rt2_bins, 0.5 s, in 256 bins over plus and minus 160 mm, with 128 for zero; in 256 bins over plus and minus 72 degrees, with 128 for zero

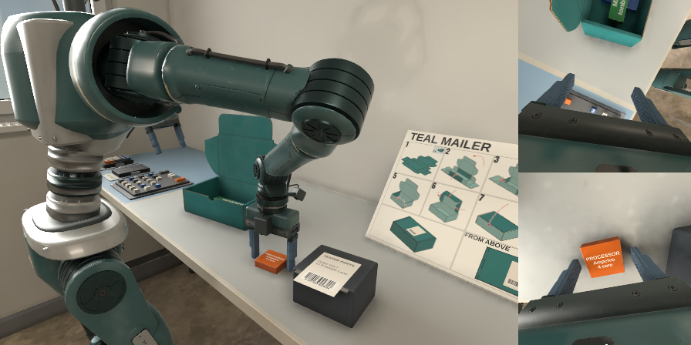R 284 -281 17, 0 -1 -100, 24 -97 0, 84. L 330 272 177, 10 -36 -93, -97 -24 -1, 96. Base. Camera -170 -772 422, 62 73 -29, 76 -65 -2

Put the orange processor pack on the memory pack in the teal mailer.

0 128 128 128 128 128 128 130 128 128 128 128 128 128 32 128 128 128
